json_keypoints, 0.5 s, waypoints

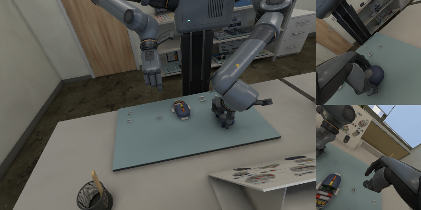R 480 -240 936, 0 0 -100, 100 0 0, 2, tips 17 36 124, 25 66 124, 6 43 75, -13 40 66. L 531 13 781, -1 1 -100, 100 9 -1, 60, tips 17 -6 124, 27 -82 125, 6 -83 125, -13 -40 66. Base. Camera 992 -180 1259, -77 -11 -63, -3 99 -14
{"right": {"points": [480.8, -240.6, 1055.9, 469.2, -240.0, 935.9, 491.4, -240.0, 935.8], "thumb": [16.7, 36.1, 123.6], "index": [25.3, 66.4, 124.4], "middle": [5.6, 43.4, 74.7], "ring": [-13.1, 40.3, 66.5]}, "left": {"points": [532.1, 12.0, 901.3, 570.9, 16.3, 781.0, 491.5, 9.5, 781.5], "thumb": [16.8, -6.1, 123.8], "index": [26.7, -82.0, 124.8], "middle": [5.6, -82.5, 124.5], "ring": [-13.1, -40.3, 65.7]}, "base": [0.0, 0.0, 0.000]}

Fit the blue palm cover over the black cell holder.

{"right": {"points": [480.8, -240.3, 1055.8, 469.0, -239.7, 935.9, 491.5, -239.8, 935.8], "thumb": [16.4, 35.7, 123.6], "index": [25.5, 66.4, 124.4], "middle": [5.6, 44.0, 74.1], "ring": [-13.3, 40.2, 66.0]}, "left": {"points": [531.7, 11.2, 908.5, 561.6, 15.0, 788.3, 499.8, 9.1, 788.7], "thumb": [17.7, -20.1, 122.9], "index": [25.7, -74.8, 123.9], "middle": [5.6, -74.3, 123.4], "ring": [-13.2, -40.4, 61.1]}}
